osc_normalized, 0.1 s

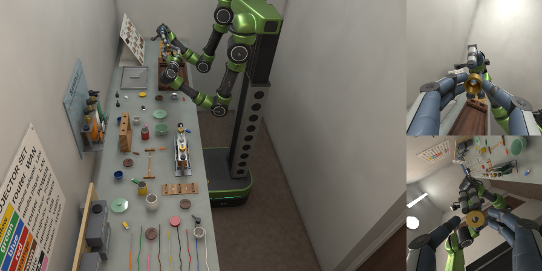R 430 -97 442, -20 96 -21, -34 -27 -90, 48, tips 0 -33 145, 12 32 146, -12 32 147. L 424 -75 438, 25 -96 14, -95 -22 20, 24, tips 0 21 144, 12 -19 146, -12 -22 146. Base. Camera 455 1545 1288, -13 -71 -69, -99 11 7

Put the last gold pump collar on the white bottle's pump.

[0.000, 0.000, 0.000, 0.000, 0.000, 0.000, 0.41, 0.000, 0.037, 0.000, 0.000, -0.034, 0.000, 0.000, -0.038, 0.000, 0.000, 0.000, 0.000, 0.000, 0.000, 0.000, 0.86, 0.000, 0.000, 0.000, 0.000, 0.000, 0.000, 0.000, 0.000, 0.000, 0.000, 0.000, 0.000]
